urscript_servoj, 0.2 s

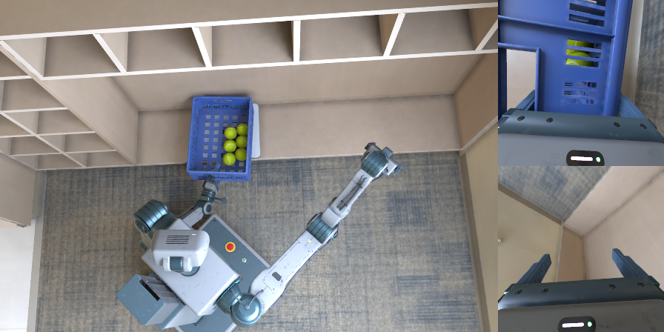R joints 76 0 67 0 -112 0, 815 -239 868, 51 0 -86, 0 100 0, 110. L joints -18 5 69 42 36 64, 426 366 191, 91 39 -14, -11 -9 -99, 110. Torso joints 356. Camera 204 -339 2698, 13 23 -96, 69 -72 -8
servoj([1.3266, -0.0025, 1.1631, -0.0030, -1.9542, 0.0032]) # right
rq_move(0) # right
servoj([-0.3059, 0.0814, 1.2045, 0.7410, 0.6292, 1.1201]) # left
rq_move(0) # left
set_torso([0.356])

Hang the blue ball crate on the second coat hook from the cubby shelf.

servoj([-0.2493, 0.0737, 1.0935, 0.6691, 0.7917, 1.1562]) # left
